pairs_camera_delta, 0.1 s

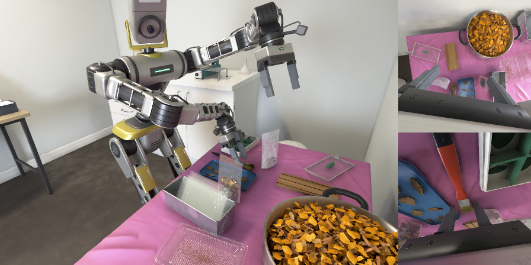R 169 105 921, 41 91 7, 65 -34 67, 40. L 243 -127 661, 27 96 9, -81 28 -52, 110. Base. Camera 520, -4 -91 -42

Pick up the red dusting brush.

R: position x=+1 y=+12 z=+5 rotation rx=-0.1 ry=+0.7 rz=+0.2 | base forward=+0 left=+0 turn_left=+0.0
